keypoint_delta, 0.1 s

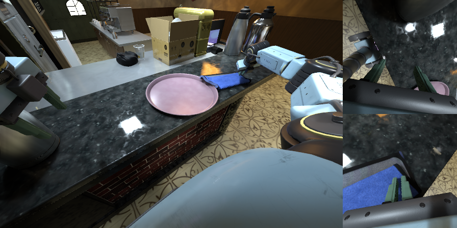R 451 346 715, 22 80 56, 97 -25 -2, 9. L -283 204 186, -5 98 17, -8 -18 98, 71. Camera 1397, 0 71 70, 100 0 0

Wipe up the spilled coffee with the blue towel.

R496484500496501500504499500 L500500500
